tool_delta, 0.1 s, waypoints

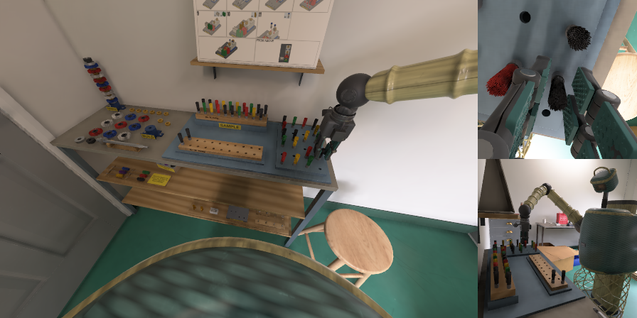R 314 421 429, 0 100 1, 98 0 -21, 24. Base. Camera 486, 0 73 68, 100 0 0

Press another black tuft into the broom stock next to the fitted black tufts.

R500499500500500501476
